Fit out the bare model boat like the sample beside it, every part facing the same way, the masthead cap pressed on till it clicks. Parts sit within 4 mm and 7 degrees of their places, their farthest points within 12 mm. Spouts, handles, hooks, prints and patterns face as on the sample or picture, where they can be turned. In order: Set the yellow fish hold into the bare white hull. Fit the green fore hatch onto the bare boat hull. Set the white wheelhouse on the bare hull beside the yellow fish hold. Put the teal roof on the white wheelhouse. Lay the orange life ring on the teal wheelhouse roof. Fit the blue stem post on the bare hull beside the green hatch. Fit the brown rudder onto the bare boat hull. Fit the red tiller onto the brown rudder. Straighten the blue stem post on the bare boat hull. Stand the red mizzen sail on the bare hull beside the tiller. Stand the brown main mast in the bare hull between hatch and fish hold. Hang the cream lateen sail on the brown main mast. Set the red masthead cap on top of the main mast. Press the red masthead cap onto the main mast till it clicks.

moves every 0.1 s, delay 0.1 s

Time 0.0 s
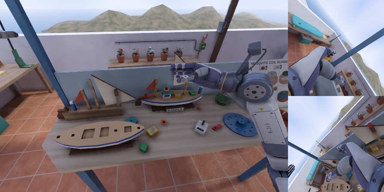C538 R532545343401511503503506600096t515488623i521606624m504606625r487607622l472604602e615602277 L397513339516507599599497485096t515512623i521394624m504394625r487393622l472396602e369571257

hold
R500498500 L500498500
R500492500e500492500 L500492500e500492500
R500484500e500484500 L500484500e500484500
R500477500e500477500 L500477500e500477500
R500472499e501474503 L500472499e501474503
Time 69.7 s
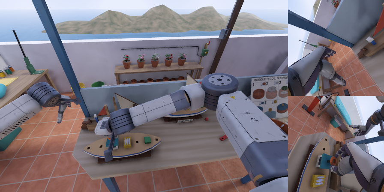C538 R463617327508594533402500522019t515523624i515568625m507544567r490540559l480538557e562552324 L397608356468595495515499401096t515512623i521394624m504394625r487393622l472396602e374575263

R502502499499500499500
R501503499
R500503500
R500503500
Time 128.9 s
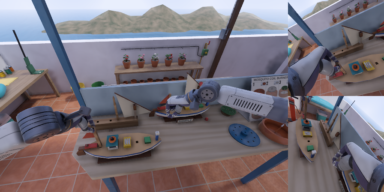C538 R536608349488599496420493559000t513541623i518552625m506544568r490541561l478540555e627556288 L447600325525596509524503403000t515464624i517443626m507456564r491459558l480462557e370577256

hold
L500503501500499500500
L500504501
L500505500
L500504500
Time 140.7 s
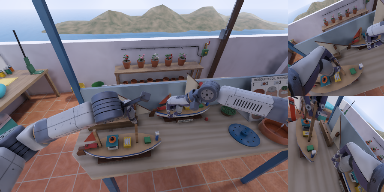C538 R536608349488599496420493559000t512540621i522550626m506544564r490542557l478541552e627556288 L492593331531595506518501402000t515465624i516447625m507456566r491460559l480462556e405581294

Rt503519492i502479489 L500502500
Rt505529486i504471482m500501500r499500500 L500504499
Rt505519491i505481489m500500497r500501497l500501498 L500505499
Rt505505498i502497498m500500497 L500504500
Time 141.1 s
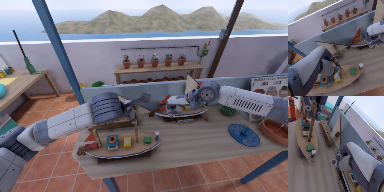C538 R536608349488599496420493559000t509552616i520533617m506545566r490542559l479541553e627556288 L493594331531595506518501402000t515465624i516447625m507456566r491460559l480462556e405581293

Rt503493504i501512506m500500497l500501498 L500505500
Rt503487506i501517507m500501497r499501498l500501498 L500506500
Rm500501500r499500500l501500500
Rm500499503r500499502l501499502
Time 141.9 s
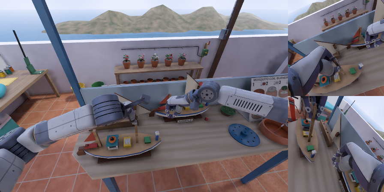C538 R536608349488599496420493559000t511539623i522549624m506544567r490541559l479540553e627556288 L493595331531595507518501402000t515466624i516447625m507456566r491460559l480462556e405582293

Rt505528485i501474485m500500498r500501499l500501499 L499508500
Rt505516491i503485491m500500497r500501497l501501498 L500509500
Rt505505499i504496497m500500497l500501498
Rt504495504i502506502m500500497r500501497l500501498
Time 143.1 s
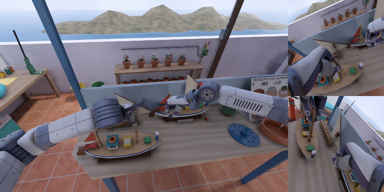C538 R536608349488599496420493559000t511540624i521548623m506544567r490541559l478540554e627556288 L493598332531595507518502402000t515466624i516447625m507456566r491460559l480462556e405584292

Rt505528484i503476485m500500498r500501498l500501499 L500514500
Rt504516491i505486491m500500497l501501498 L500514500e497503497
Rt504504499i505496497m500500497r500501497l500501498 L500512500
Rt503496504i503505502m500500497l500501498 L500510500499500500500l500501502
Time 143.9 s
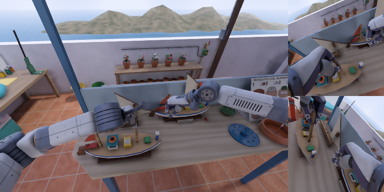C538 R536608349488599496420493559000t509543625i522547621m506545563r490543556l478542551e627556288 L493601332532594508518502402000t516466624i517447625m507456566r491460559l479463558e403585291

Rt502496501i499505502r500499502 Li501507497l501501501
Rt502488502i498514504m500498513r500499501
Rt502472502i500534505m499508538r500500502l501500501
Rt502461499i503541502m499536554r500500502l500500502
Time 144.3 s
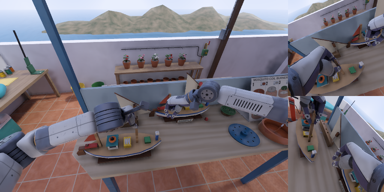C538 R536608349488599496420493559003t512533627i521560625m506542574r490542558l479541553e627556288 L493601332532594508518502402000t516466624i516447625m507456566r491460559l480464559e403585291

Rt502461496i504534499m501561543r500499506l501497503
Rt501474495i503520497m501552519l500498504
Rt501487497i501509498m501525503r500499504
Ri500507498m500509499r500500502l500500502
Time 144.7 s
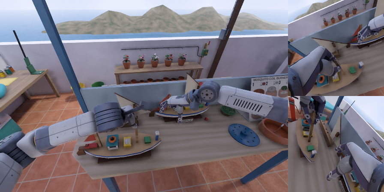C538 R536608349488599496420493559096t514490623i525601626m506601626r490541564l479539557e627556288 L493601332532594508518502402000t516466624i516447625m507456566r491460559l480464559e403585291

Ri500504499l500500502
Rr500500501
R498501504499502500500t501511501i499488501m500488500 L500507500t500496499i500504499
R493500510499504500500t501516501 L500502500500500500500t499500500i500501500
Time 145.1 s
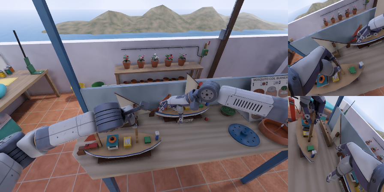C538 R536608349488599496420493559096t514488623i524605624m506605625r490541566l478539559e627556288 L493601332532594508518502402000t516466624i516447625m507456566r491460559l480464559e403585291

R485498519498508501500t501515501i499488500m500488500 L500500500t500502500i500498500
R477496528497511502500t500513500i500489500m500488500 Lt500504500i499496500
R471495535496515502500t500512500i500488500m500488500 L500498500t500510500i499487500m500500502r500500502l500499500
R465495540496518502500t500506500i500490500m500490500 L499494500t500524499i499473499m500500505
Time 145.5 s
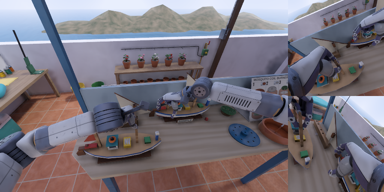C538 R530607357486599494427494568064t515508624i524587625m506587625r490541566l478539559e622556293 L493601331532594508518502402005t516470624i516443625m507456566r491460559l480464559e403585291

R460495540496520503500t500504500i500495500 L497485500t499520500i499474500l500498501
R456495535496520503500t500503500m500498500e457495535 L495477500i500484500m499500505r500500502l500499500
R452496527496520503500t501514499i500494500m500494499r500500498l501501498e455494532 L487471498t500503500l500499500
R450497519496520503500t500503500i500497500m500497500r500499500l501500500e455496528 L473470496i500499500r499500502l500499500
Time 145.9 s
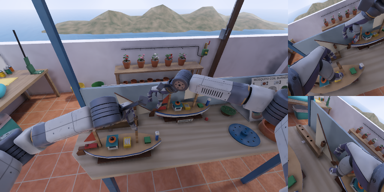C538 R514604371481598492447497585050t515515624i524580625m506580625r490541566l478539559e608555307 L491594331532594508518502402039t515491624i515416625m506457573r491460561l479463559e403582292

R445498511495521503500t500497500i500501500m500501500e452497526 L458473493m500500501r499500502
R442500504495521503500r500500501e450498523 L448480492r500500502l500499500
R444502500496519503500 L444484491r500500502l500499500
R452504499497517503500 L443485492t499500500r500500502
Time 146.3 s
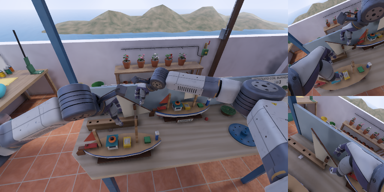C538 R493603375475596492472501596049t515515624i524579625m506579625r490540566l479539559e589553317 L475585329532594508518502402039t516491624i515416625m506457574r490460564l479462559e392576286

R469508500497513502500 L443485491r500500502e456485451
R488512500 L444485491499500501500
R502512501499503500500 L448485492
R504508500500501500500 L455488493
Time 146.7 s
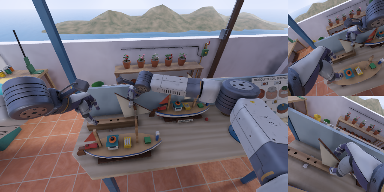C538 R482607375472596492486504599050t515514624i524579625m506579625r490540566l479539559e577555321 L453579325532595507518502402040t515491624i515416625m506457574r490460566l479461560e376572268

L464490495
L472493497
R500500500 L483497498
L493499499
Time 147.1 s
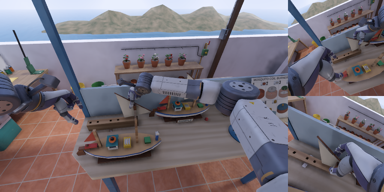C538 R483608375471596493487504599050t515514624i524579625m506579625r490540566l479539559e577556321 L440576324532595507518501402040t515491624i515416625m506457574r490460566l479461560e367568253

L499500500
hold
hold
R504506500t500506500i500495500m500495500
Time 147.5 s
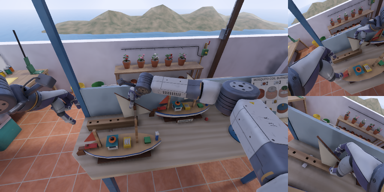C538 R483608375471596493487504599050t515514624i524579625m506579625r490540566l479539559e577556321 L438576323532595507518501402040t515491624i515416625m506457574r490460566l479461560e366567251

R508512501
R513517501500500501500t500505500i500495500m500495500
R513517501t500504500i500495500m500495500
R511516501t500504500i500495500m500495500
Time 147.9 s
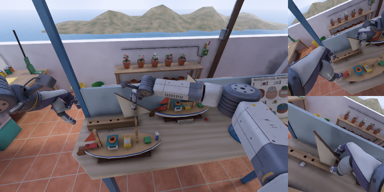C538 R486613376471595493487504599039t515520624i524574626m506574625r490540566l479539559e579558321 L439576323532595507518501402040t515491624i515416625m506457574r490460566l479461560e366567252

R508511501i500495500m500495500
R504506501t500504500i500495500m500495500
Rt500504500i500495500m500495500
R500501500t499504500i500494500m500495500
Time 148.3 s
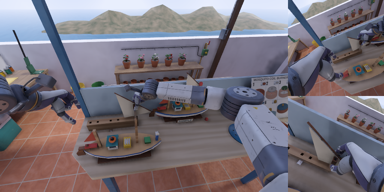C538 R489617376471595493487504599028t516525624i524567626m506567625r490540566l479539559e582561320 L439576323532595507518501402040t515491624i515416625m506457574r490460566l479461560e366567252

Rt499504500i500494500m500495500
Rt500504500i500494500m500495500
Rt500505500m500495500
Rt500502500i500500499m500500499
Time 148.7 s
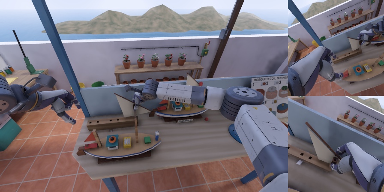C538 R489617376471595493487503599018t515529625i524561626m506562626r490540566l479539559e582561319 L439576323532595507518501402040t515491624i515416625m506457574r490460566l479461560e366567251

Rt501506498i499495498m500497498r500500499
Rt501513496i499492497m500494497r500500497l500500498
Rt502517495i498489497m500491497
Rr500500497l501500497
Rr500500497
Rr500500497l501501498
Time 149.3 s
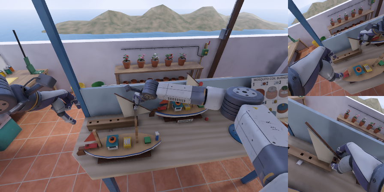C538 R489617376471595493487504599015t515531624i524560626m507561625r490540563l479539557e582561319 L439576323532595507518501402040t515491624i515416625m506457574r490460566l479461560e366567251

Rr500500497l500500498
hold
Rr500500498l501499502
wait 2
Rl501499502
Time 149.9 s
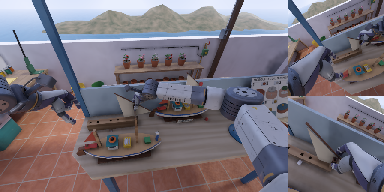C538 R489617376471595493487503599015t515531624i523560626m507561625r491540559l480538556e582561319 L439576323532595507518501402040t515491624i515416625m506457574r490460566l479461560e366567251

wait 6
R500500500500500502500
R501499500500500504500
R501494500
R501489500
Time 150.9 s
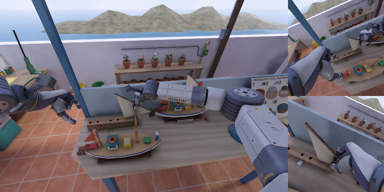C538 R489617376468595493487503599015t515531624i523560626m507561625r491540559l480537557e583562319 L439576323532595507518501402040t515491624i515416625m506457574r490460566l479461560e366567251

R500483500e500490501
R500480500e501486501
R500474500
R500470500
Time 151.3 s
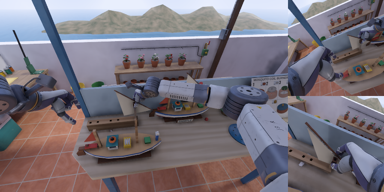C538 R489611376467594493487503599015t515530624i523560626m507561625r491540559l480537557e584559319 L439576323532595507518501402040t515491624i515416625m506457574r490460566l479461560e366567251

R500461500
R500456498
R502455487e507476497
R503461473500500501500
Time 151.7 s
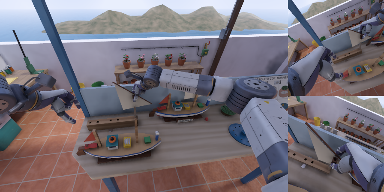C538 R489597376467594493487503599015t515530624i523560626m507561625r491540559l480537557e584552319 L439575323532595507518501402040t515491624i515416625m506457574r490460566l479461560e366567252

R505470458
R506478450501499501500
R507481446e521487490
R507483445501500501500e519487490
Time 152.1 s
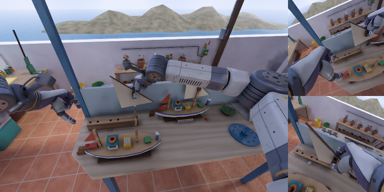C538 R491584362466594494487502599015t515530624i523560626m507561625r491540559l480537557e590546317 L439575323532595507518501402040t515491624i515416625m506457574r490460566l479461560e366567252

R506482445501500501500e515487491
R505485447e511490493
R505492454501499500500e506493495
R504503464e505498497
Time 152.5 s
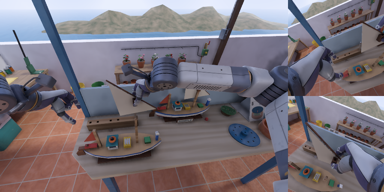C538 R493578341465594496487500599015t515530624i523560626m507561625r491540559l480537557e597541313 L439576323532595507518501402040t515491624i515416625m506457574r490460566l479461560e366567252

R502511479e503503499
R501514492e501505500
R500511499
hold
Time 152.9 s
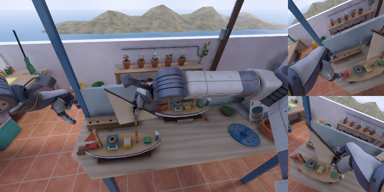C538 R494580331465594496486499599015t515530624i523560626m507561625r491540559l480537557e598541312 L439575323532595507518501402040t515491624i515416625m506457574r490460566l479461560e366567252

hold
hold
R499504499499501501500
R499508499
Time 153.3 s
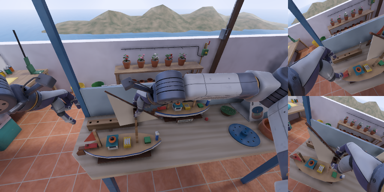C538 R494582331465594496486499599015t515530624i523560626m507561625r491540559l480537557e598542312 L439575323532595507518501402040t515491624i515416625m506457574r490460566l479461560e366567252

R499509499499501501500
R499505500
R499503500
R500503500
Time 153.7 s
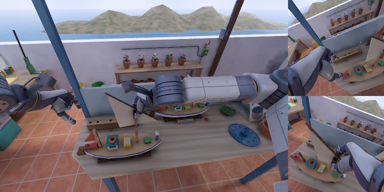C538 R494584331464593495488500599015t515530624i523560626m507561625r491540559l480537557e598544313 L439575323532595507518501402040t515491624i515416625m506457574r490460566l479461560e366567251

R500504500
R500505500
R500505500
R500506500
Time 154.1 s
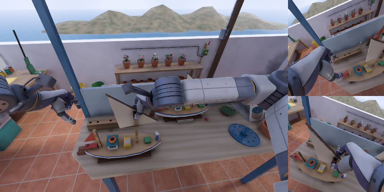C538 R494586331464593495488500599015t515530624i523560626m507561625r491540559l480537557e598545313 L439575323532595507518501402040t515491624i515416625m506457574r490460566l479461560e366567252

R500506500
R500506500
hold
hold
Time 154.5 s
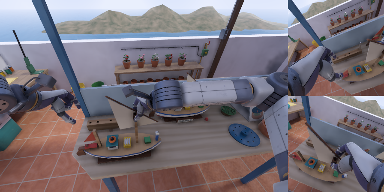C538 R494588331464593495488500599015t515530624i523560626m507561625r491540559l480537557e598546313 L439575323532595507518501402040t515491624i515416625m506457574r490460566l479461560e366567252

hold
R500505500
R500510500
R500514500
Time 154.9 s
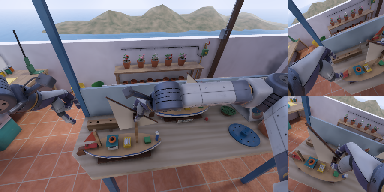C538 R494589331464593495488500599015t515530624i523560626m507561625r491540559l480537557e598547313 L439575323532595507518501402040t515491624i515416625m506457574r490460566l479461560e366567252

R500515500
R500515500
R500515500
R500512500
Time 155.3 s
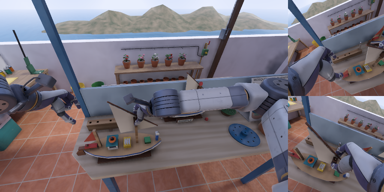C538 R494595331464593495487500599015t515530624i523560626m507561625r491540559l480537557e598550313 L439575323532595507518501402040t515491624i515416625m506457574r490460566l479461560e366567252

R500509500e500502500
hold
R499501500
hold
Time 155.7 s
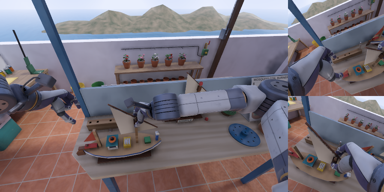C538 R494598331464593495488500599015t515530624i523560626m507561625r491540559l480537557e598551313 L439575323532595507518501402040t515491624i515416625m506457574r490460566l479461560e366567252

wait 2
Rt501508498i499495499m500496499l500499501
Rt499500500i500499500m500499500l500500501
Rt500498500i500502500m500502500l500501500
R499499500t500496500i500504500m500504500l500501499
R497496499t500491499i500512499m500511499r500500502l500501500
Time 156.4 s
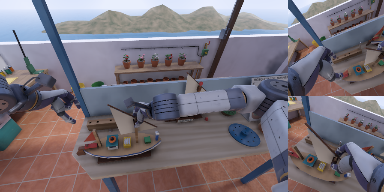C538 R494598331464593495488500599019t515528625i523562626m507562626r491540559l479538558e598551313 L439575323532595507518501402040t515491624i515416625m506457574r490460566l479461560e366567252

R494491499t500484500i500518500m500517500r500499503l500501501
R489484499t500488500i500514500r500500502
R486480499t500494500r500500502l500500501
R489484499r500500502l500500501
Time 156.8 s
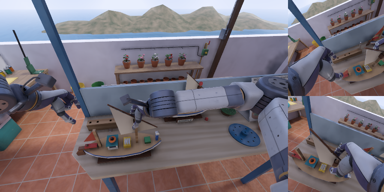C538 R491594331464593495488500599050t515514624i523579626m507579626r491540561l479539558e595550314 L439575323532595507518501402040t515491624i515416625m506457574r490460566l479461560e366567252

R495493499
Rr500500502
hold
Rr499500502
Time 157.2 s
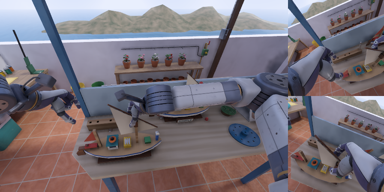C538 R489591330464593495488500599051t515514624i523580626m507580626r491540564l479539559e593547316 L439575323532595507518501402040t515491624i515416625m506457574r490460566l479461560e366567252

Ri500501500m499499499
Rt500494501i498508501m499489495r500500501
Rt500485501i495517500m498474481
R500500500t500479499i494521498m499468463
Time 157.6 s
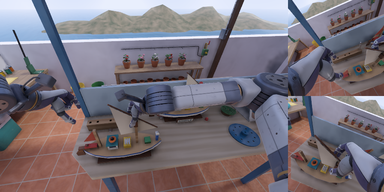C538 R489591330464593495488500599054t515510625i522586627m506572622r490539565l479539559e593547316 L439575323532595507518501402040t515491624i515416625m506457574r490460566l479461560e367567252

Rt501481498i494516497m501479459r500501501
Rm501483465
hold
Rt500499500m500499495
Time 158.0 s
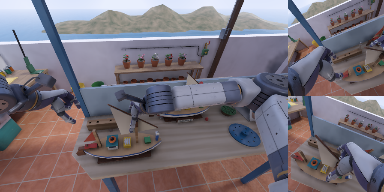C538 R489591330464593495487500599072t515488623i515605624m506544577r490540566l479539559e593548316 L439575323532595507518501402040t515491624i515416625m506457574r490460566l479461560e366567252

hold
hold
R515494503500504500500t500512502i500483502
R531487505500508500500t500514502e524492487
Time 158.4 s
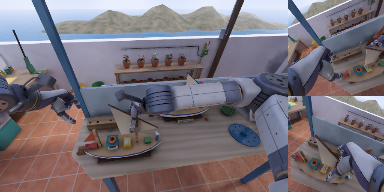C538 R489591330464593495488500599071t515488623i515605624m506544574r490540566l479539559e593547315 L439575323532595507518501402040t515491624i515416625m506457574r490460566l479461560e366567251

R548488507500511499500t500513501i500486500e539491478
R555495508499511499500i500490500e544496472
R559501509499511499500i500496500e546503467
R558499511499511499500t500503498i500495500e545502464
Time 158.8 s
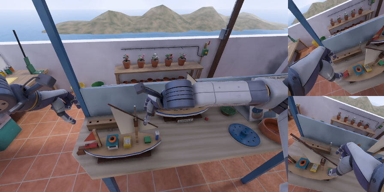C538 R507587334464593500502501600045t515504625i515584626m506544574r490540566l479539559e605545309 L439575323532595507518501402040t515491624i515416625m506457574r490460566l479461560e366567252

R558501510500511498500t500508500i500496500
R558501509500511498500t499500500i500499500
R558501509500511499500t500505500i500493499m500500499r500500499l500501500
R558502511499512499500t500503500i500499500m501500500r499500500
